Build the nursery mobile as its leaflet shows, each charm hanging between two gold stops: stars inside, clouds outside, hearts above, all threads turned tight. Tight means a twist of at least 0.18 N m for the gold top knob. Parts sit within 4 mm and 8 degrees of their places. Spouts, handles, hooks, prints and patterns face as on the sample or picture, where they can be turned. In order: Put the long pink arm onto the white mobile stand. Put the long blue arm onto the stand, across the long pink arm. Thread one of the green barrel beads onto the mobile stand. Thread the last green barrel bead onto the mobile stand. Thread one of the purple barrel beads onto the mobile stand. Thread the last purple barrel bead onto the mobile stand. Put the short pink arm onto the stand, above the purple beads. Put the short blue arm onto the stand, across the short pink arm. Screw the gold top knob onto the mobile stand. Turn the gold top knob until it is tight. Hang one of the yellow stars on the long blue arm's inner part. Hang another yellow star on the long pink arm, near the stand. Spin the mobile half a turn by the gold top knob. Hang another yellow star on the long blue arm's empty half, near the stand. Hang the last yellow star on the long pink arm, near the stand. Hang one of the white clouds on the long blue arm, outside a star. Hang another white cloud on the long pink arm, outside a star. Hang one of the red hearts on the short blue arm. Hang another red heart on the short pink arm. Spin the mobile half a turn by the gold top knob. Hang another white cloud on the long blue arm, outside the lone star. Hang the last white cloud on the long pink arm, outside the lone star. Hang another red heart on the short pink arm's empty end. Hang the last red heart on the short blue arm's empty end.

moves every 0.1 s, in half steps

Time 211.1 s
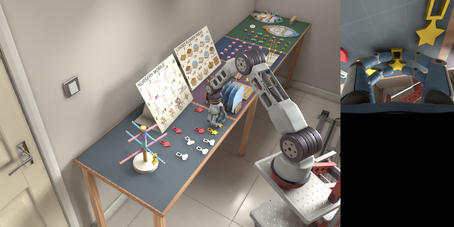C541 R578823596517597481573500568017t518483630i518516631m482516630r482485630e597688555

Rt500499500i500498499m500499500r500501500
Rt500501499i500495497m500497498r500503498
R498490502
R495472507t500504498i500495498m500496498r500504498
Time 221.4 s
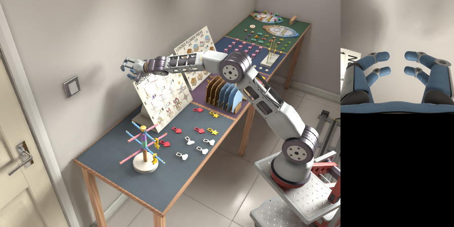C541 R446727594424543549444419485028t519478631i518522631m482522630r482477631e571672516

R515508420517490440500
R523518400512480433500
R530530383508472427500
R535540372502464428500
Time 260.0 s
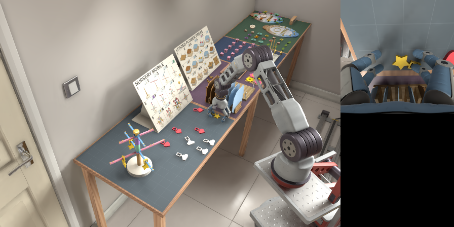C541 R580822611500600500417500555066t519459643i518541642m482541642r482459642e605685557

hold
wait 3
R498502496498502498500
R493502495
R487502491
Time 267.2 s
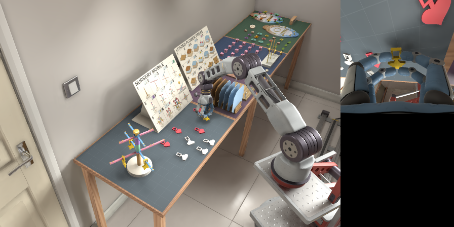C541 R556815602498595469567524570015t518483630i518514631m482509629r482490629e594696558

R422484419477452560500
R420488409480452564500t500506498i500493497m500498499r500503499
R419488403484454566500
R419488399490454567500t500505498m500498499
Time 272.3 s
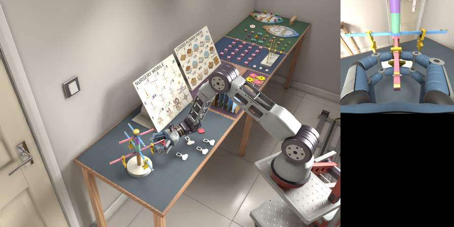C541 R483800523417525449448501585015t518483632i518514632m482510630r482489630e564696532

Rt500501500i500499500
Rt500499500i500501500
Rm500501500r500499500
Rt500498500i500502500m500502500r500498500
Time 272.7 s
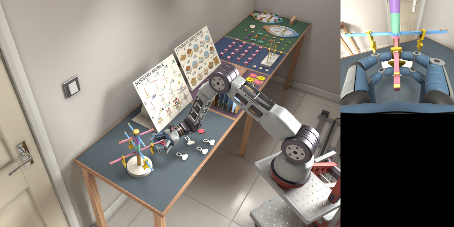C541 R483800523417525449448501585016t518483632i518515632m482511630r482488630e564696532

Rt500497499i500504499m500507500r500494500
Rt500495499i500507499m500510500r500491500
Rt500495499i500507499m500510500r500491500
Rt500497500m500506501r500494501
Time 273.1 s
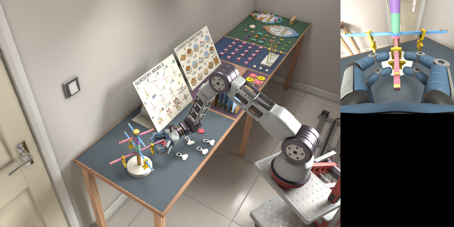C541 R483800523417525449448501585028t518477631i518521631m482520630r482479630e564696532

Ri500502500
hold
Rt500501500m500501500
R504500504
R521500514
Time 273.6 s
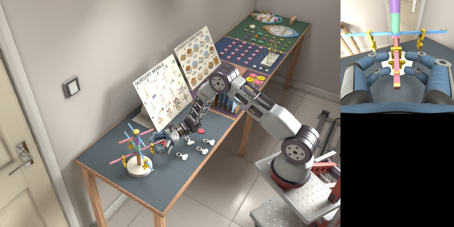C541 R484800523417525449448501585029t518477631i518523631m482522631r482478631e565696532

R545498530
R575498548
R594498558498498496500
R591494552490492481500
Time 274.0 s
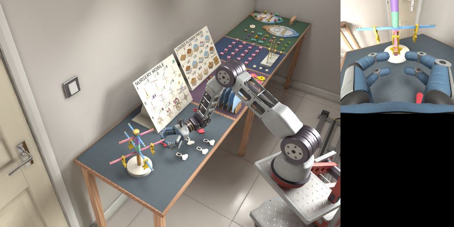C541 R499799533418526449448503585029t518478631i518523631m482523631r482478631e572694540

R574494538485486463500
R544500522483486441500
R525512508483488427500
R513518493487494419500
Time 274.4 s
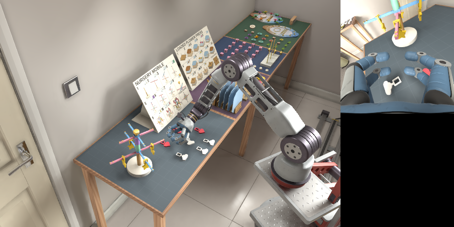C541 R509801536439549438448535578029t518478631i518523631m482523631r482478631e579687542

R513520485491500419500
R512518481497506420500
R513518483503512421500
R511514487513518425500
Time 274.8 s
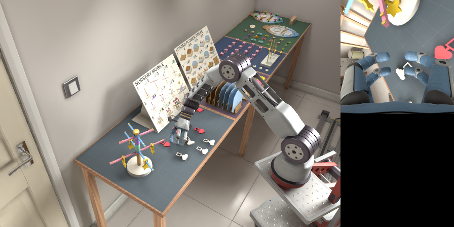C541 R512805533470574440479557580029t518478631i518523631m482523631r482478631e575683534

R507512491520524428500
R508512495526530433500
R506514497533532439500
R510516495539534444500
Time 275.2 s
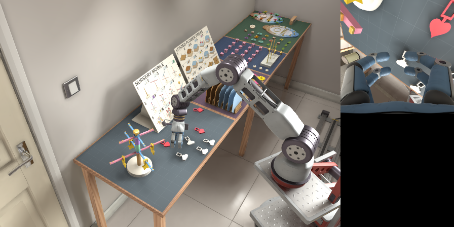C541 R515808533498591459518540590029t518478631i518523631m482523631r482478631e569680524

R513522493540534448500
R519526492538532458500
R519526490535526467500
R515520491528520475500
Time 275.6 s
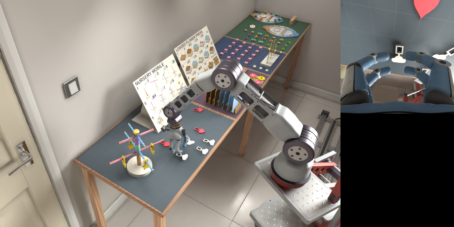C541 R518813532516597480542512590029t518478631i518523631m482523631r482478631e564680515

R510514495521514484500
hold
R502500500504502498500
hold
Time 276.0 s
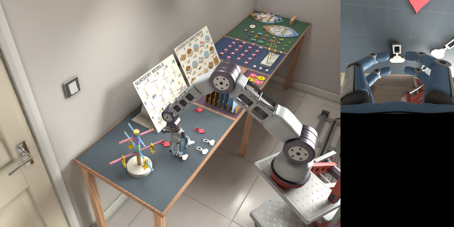C541 R520814531522597488548500588029t518478631i518523631m482523631r482478631e562681512

R500500498
hold
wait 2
R504518498
R508536497
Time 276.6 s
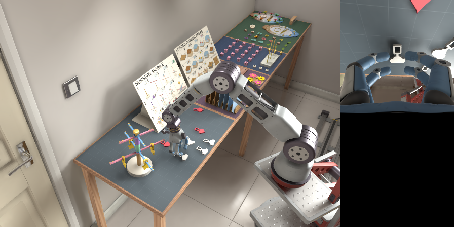C541 R520817531522597488548500588029t518478631i518523631m482523631r482478631e561681512

R510544495
R510538495
R506524497
hold
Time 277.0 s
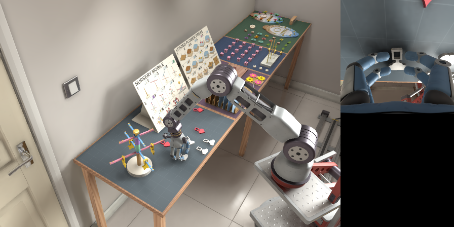C541 R522823530522597488548500588029t518478631i518523631m482523631r482478631e559686513

R500500500
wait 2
Rt500504500i500496500m500496500r500504500
Rt500505500i500495500m500495500r500505500
Ri500495500m500495500r500505500
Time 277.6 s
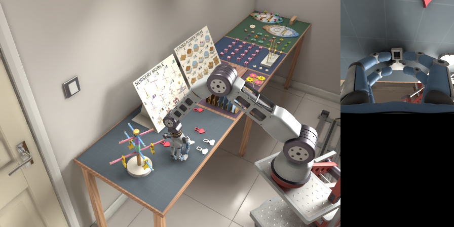C541 R522823530522597488548500588021t518482631i518519631m482519631r482481631e559686513

Rt500503500i500495500m500495500r500505500
Rt500502500i500495500m500495500r500505500
Rt500503500i500496500m500496500
Rt500499499i500498499m500499499r500502499
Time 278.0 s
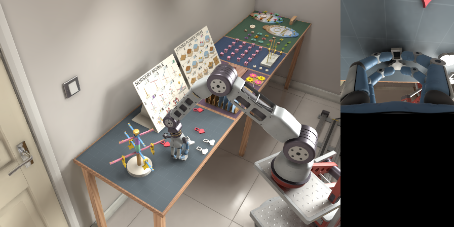C541 R522823530522597488548500588017t518483631i518516631m482514630r482486631e559685513

Rt500501498i500495497m500497498r500503498
R498490502
R494466503t500504498i500494498m500495498r500504498
R498434500496510504500
R511404493491526515500t500505498r500503499
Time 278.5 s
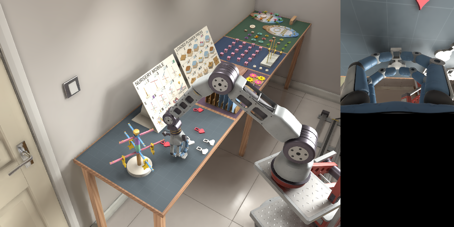C541 R521816530521597487549501587015t518483630i518514630m482510628r482490628e562681512

R533382485488544523500
R546372478486556527500
R545378470489562531500
R536390459495562539500
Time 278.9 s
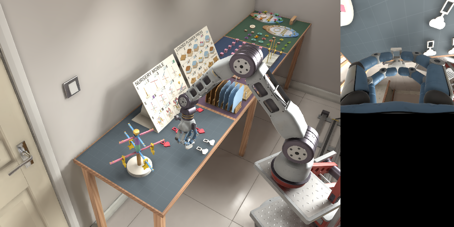C541 R528792526496597476575519564015t518483630i518515631m482509628r482492628e582658509

R511428447512552539500
R482482437529536534500
R462522439538518525500
R466530453535504515500
